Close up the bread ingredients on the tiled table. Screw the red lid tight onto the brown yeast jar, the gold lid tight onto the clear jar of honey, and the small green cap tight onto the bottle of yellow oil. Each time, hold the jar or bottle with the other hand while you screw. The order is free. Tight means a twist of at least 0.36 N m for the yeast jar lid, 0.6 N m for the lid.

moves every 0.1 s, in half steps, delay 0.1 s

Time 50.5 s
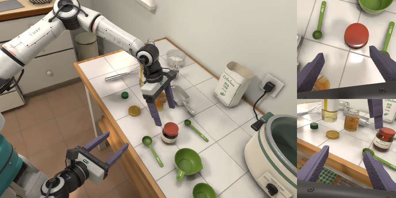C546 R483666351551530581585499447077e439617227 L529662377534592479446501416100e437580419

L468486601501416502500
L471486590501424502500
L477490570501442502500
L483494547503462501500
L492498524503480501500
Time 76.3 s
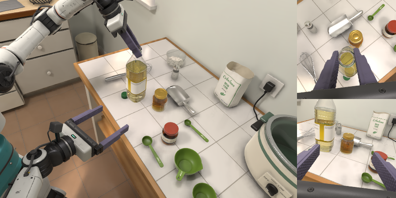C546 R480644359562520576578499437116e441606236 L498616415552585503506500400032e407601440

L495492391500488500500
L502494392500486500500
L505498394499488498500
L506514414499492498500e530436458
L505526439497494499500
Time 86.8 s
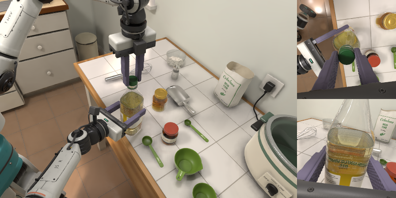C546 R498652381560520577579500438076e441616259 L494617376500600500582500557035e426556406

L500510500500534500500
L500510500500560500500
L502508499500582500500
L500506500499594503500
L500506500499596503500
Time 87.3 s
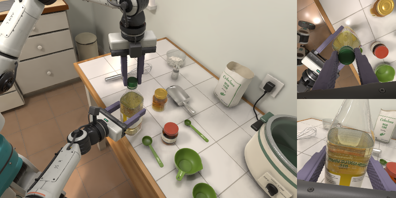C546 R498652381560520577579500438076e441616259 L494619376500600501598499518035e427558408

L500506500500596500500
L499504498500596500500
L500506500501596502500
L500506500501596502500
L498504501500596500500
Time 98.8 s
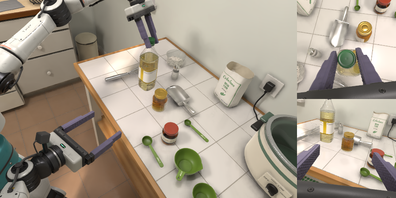C546 R474642350560520577579500439116e439605227 L513622444541585468438500421052e422587431

hold
hold
hold
L495492503
L490480507
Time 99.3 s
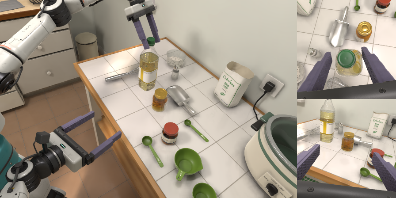C546 R474642350560520577579500439116e439605227 L513622444541585468438500421066e422587431

L479460511
L466442513
L450432503
L436430489
L435444477
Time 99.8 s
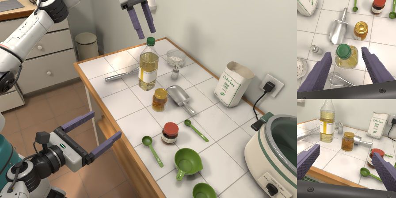C546 R474642350560520578579500439116e439605227 L506610446541585468438500421066e419583431

L443460470
L459474471
L472484480499500503500
L486494489
hold
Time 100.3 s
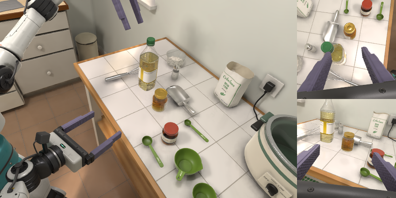C546 R474642350560520578579500439116e439605227 L492599440541585468439500421066e409585436

hold
hold
hold
hold
hold
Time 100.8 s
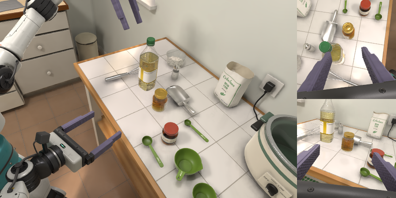C546 R474642350560520577579500439116e439605227 L492599439541585468438500421066e408585436

hold
hold
hold
hold
hold
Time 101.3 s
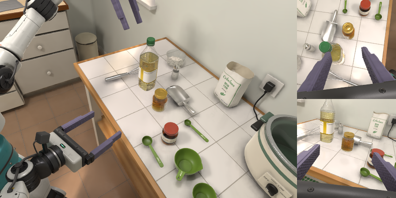C546 R474642350560520577579500439116e439605227 L492599439541585468438500421066e408585436

done
